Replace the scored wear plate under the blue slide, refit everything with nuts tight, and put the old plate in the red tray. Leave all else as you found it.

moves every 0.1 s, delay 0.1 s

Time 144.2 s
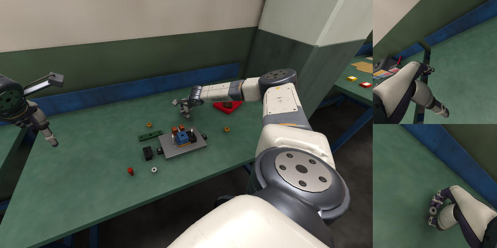C544 R501644421498600503463497593025t515527624i524567625m506567625r490540566l479539560e570562350 L399585329500600500572500430096t515512623i521394624m504394625r487393622l472396602e388565238 E454543

Rt501509498m500496499l501500497
Rt501511497i499494498m500495498r500500497
Rt501510497i500494498m500496498r500500497l501501497
Rm500496499r500500497
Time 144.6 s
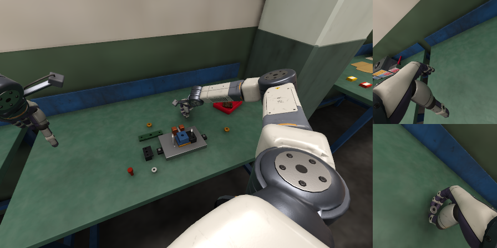C544 R501645421498600503463497593016t515533623i523565625m506563624r490540563l479539557e570562350 L399585329500600500572500430096t515512623i521394624m504394625r487393622l472396602e388565238 E454543

Rl500500498
Rt500505499i499496499m500499500r500500497l500500498
Rl500500498
Rr500501497l500501498
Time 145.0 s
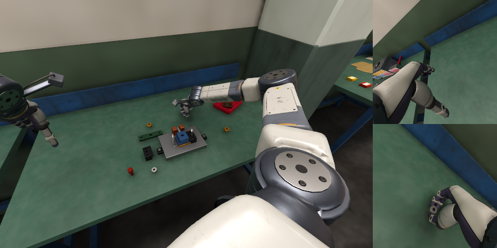C544 R501645421498600503463497593016t515533623i524564625m506563624r490540559l479540554e570562350 L399585329500600500572500430096t515512623i521394624m504394625r487393622l472396602e388565238 E454543

R500497500m500497499l500501498
R500489499
R500478495r500501499l500501499
R502467486
